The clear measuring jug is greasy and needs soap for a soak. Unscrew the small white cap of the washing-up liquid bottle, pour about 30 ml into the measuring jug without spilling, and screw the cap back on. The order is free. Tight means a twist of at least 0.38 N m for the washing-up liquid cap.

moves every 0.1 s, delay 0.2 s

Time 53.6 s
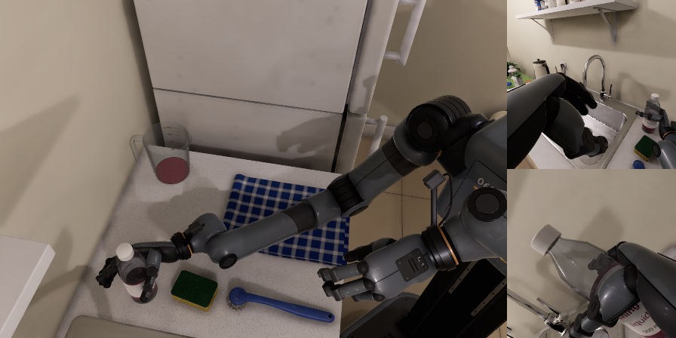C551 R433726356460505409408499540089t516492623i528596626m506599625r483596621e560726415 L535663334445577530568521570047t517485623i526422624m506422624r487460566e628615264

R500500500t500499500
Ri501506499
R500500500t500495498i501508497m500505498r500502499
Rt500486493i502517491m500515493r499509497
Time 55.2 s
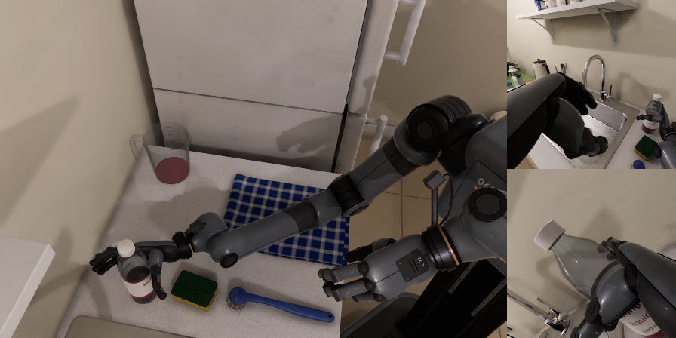C551 R434726358460504409408500540096t516463606i532630606m506631607r480630604e561726417 L535663333445577530568521570047t517485623i526422624m506422624r487460566e628616264

R508500511
R505499507
R502499504
hold
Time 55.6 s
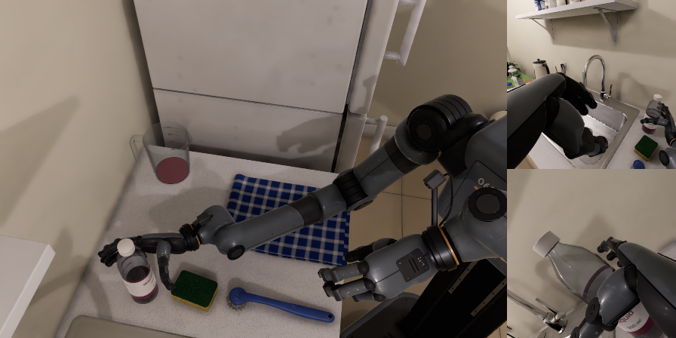C551 R437726363460504409408500540096t516463606i532630606m506631607r480630604e564728421 L535663334445577530568521570047t517485623i526422624m506422624r487460566e628616264

hold
R502499503
R504498508
R507496516
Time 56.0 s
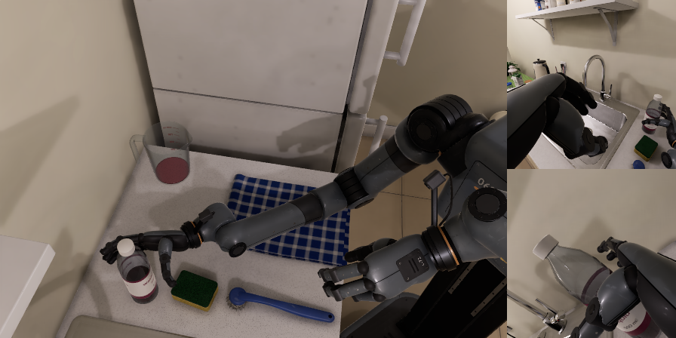C551 R438726364460504408408500540096t516463606i532630606m506631607r480630604e565728423 L535663333445577530568521570047t517485623i526422624m506422624r487460566e628616264

R510494523
R513490528
R514487529500500500500
R512486527
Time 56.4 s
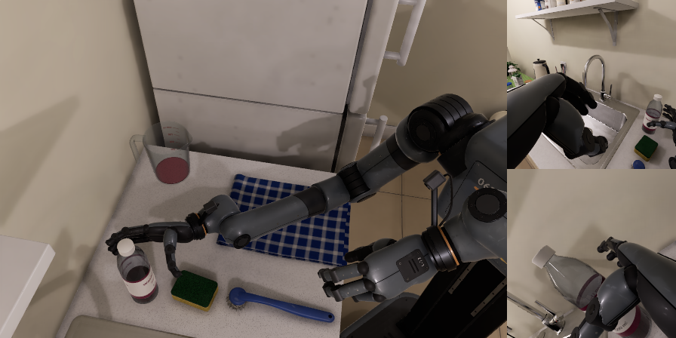C551 R441723372460504409408500540096t516463606i532630606m506631607r480630604e569727431 L535663333445577531568521570047t517485623i526422624m506422624r487460566e628616264

R510487522
R507489515
R504493509
R501497504
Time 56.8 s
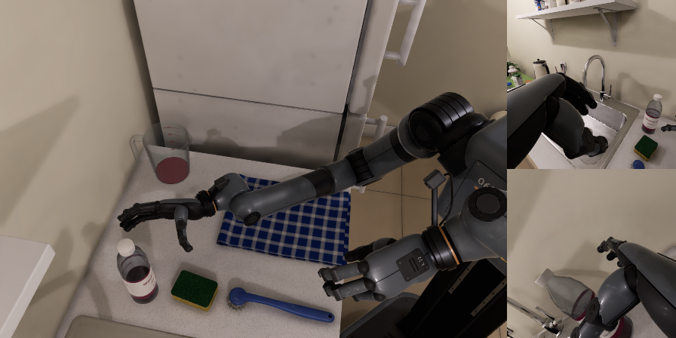C551 R446717383460504409408500540096t516463606i532630606m506631607r480630604e574726441 L535663334445577531568521570047t517485623i526422624m506422624r487460566e628616264

R500499501
hold
hold
hold
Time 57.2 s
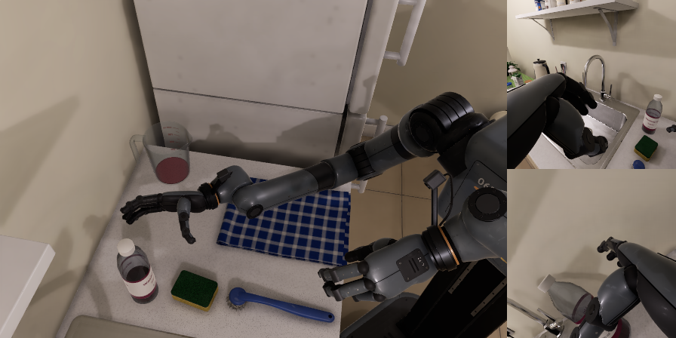C551 R447716384460504409408499540096t516463606i532630606m506631607r480630604e574725442 L535663333445577530568521570047t517485623i526422624m506422624r487460566e628616264

hold
R500501500
hold
hold
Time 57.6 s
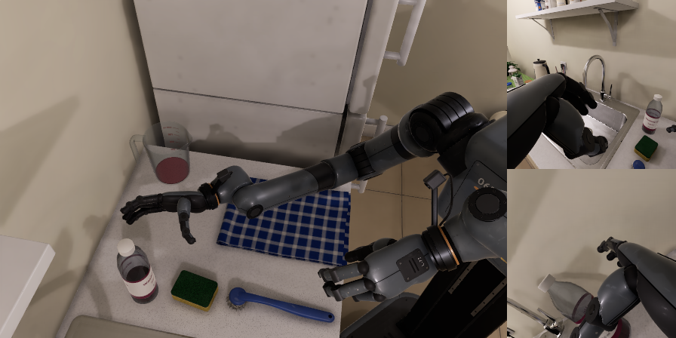C551 R447716384460504409408499540096t516463606i532630606m506631607r480630604e574725442 L535663333445577530568521570047t517485623i526422624m506422624r487460566e628616264

hold
hold
hold
hold
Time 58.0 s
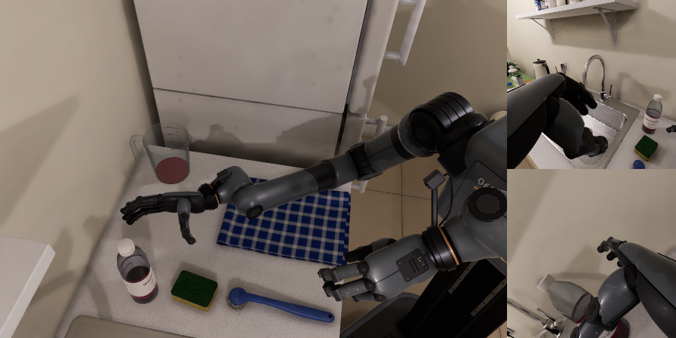C551 R447716384460504409408499540096t516463606i532630606m506631607r480630604e574725442 L535663333445577530568521570047t517485623i526422624m506422624r487460566e628616264

hold
hold
hold
hold
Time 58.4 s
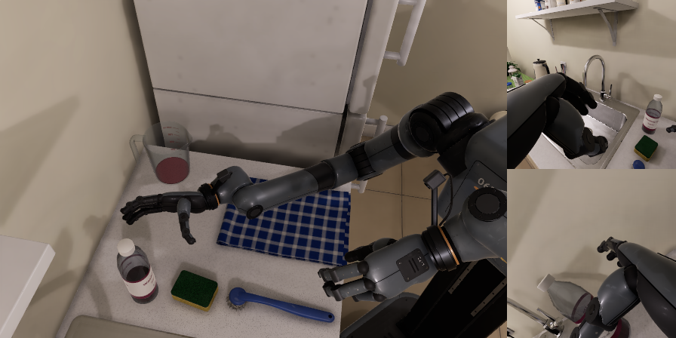C551 R447716384460504409408499540096t516463606i532630606m506631607r480630604e574725442 L535663333445577530568521570047t517485623i526422624m506422624r487460566e628616264

hold
hold
hold
hold
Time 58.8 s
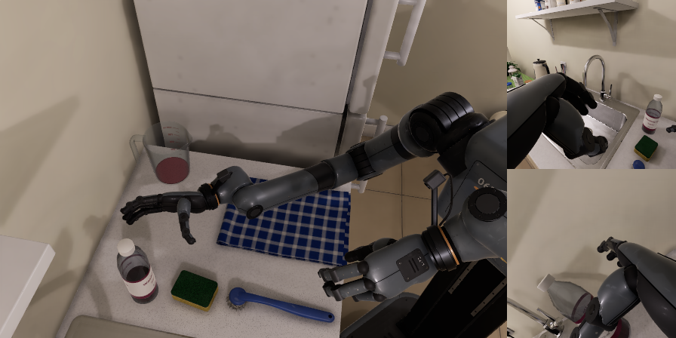C551 R447716384460504409408499540096t516463606i532630606m506631607r480630604e574725442 L535663333445577530568521570047t517485623i526422624m506422624r487460566e628616264

hold
hold
hold
hold
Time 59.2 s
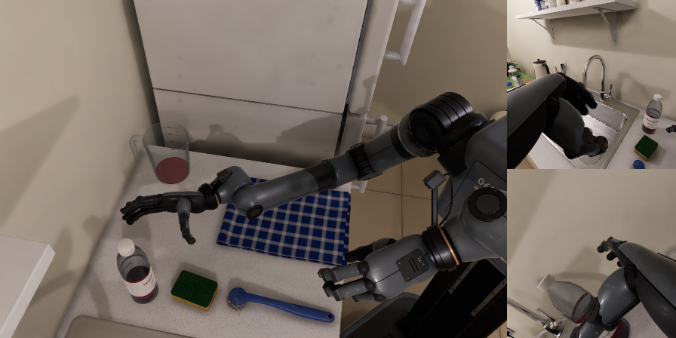C551 R447716384460504409408499540096t516463606i532630606m506631607r480630604e574725442 L535663333445577530568521570047t517485623i526422624m506422624r487460566e628616264

done
